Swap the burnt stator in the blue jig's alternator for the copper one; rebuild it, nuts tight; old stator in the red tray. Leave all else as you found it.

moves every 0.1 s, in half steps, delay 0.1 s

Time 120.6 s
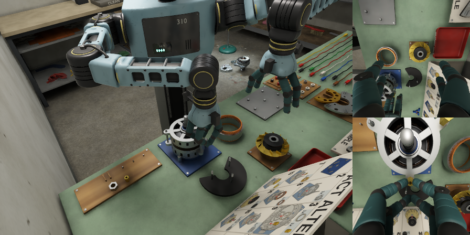C541 R511622363500600500570500571006t518487629i519509630m481504628r481495628e437567382 L558598377500600500559500419110t519563631i519437631m481437631r481563632e606546437

R510498523500352500500t500533477
R505498524500352500500t501533477
R501498524500352500500
R497498525499352498500
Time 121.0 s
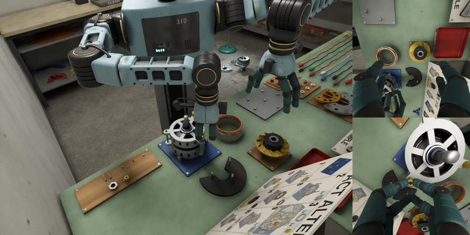C541 R512622366500600500497500600006t519488629i519509630m481504628r481495628e437567383 L558598377500600500559500419110t519563631i519437631m481437631r481563632e606546437

R494498522499364498500
R495498516500406500500
R497498510500448500500
hold
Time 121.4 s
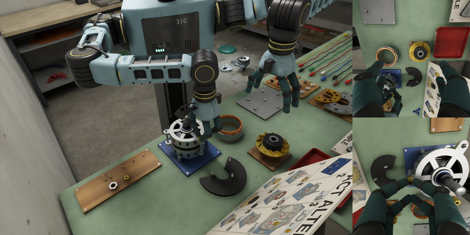C541 R511622369500600500442500581006t520488629i519509630m481504628r481495628e436567382 L558598377500600500559500419110t519563631i519437631m481437631r481563632e606546437

hold
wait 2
R500498503
hold
hold
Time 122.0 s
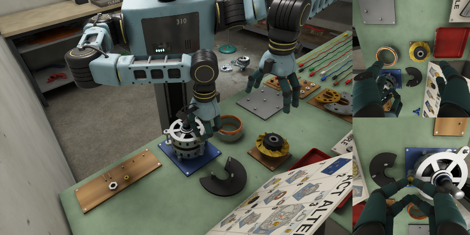C541 R511622369500600500439500579005t520488629i519509630m481504628r481495628e436567382 L558598377500600500559500419110t519563631i519437631m481437631r481563632e606546437

hold
R501498502500504500500t499526485i500461468m500465470r500535471
R503498500500508500500t500509496i500484492m500486492r500514492
R503498500499512498500t500499500i500501500m500502500r500498500
R504498499499520498500t500497500i500503500m500504500r500496500
R505500494499556498500t500495500i500504500m500506500r500494500
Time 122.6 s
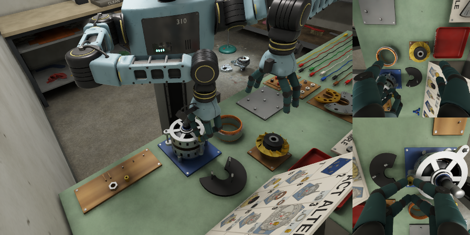C541 R511622369500600500442500581010t519486629i519512630m481506629r481493629e436567382 L558598377500600500559500419110t519563631i519437631m481437631r481563632e606546437

R506500488500594500500t500492501i500508500m500512501r500489501
R504500482500626500500t499494502i500509501m500512502r500489502
R500498480500640500500t499498502i500506501m500510502r500491502
R494498479500646500500
